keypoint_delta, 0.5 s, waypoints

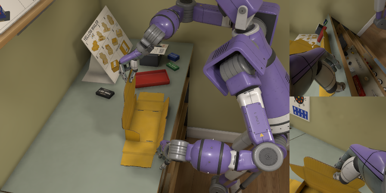R -105 853 1221, -6 96 -26, -99 -2 17, 0, tips 13 37 124, 22 49 125, 5 50 125, -10 43 56. L 29 1077 957, -39 92 6, -8 3 -100, 38, tips 15 -20 124, 24 -73 125, 6 -73 126, -10 -40 66. Base. Camera 1921, -2 61 79, 100 4 0

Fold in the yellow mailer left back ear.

R500504500500501501500501501t503524490i498490496m500490494r500500500 L518502498501500496502500505t500500500i500500500m500500500r500500500 B500500500
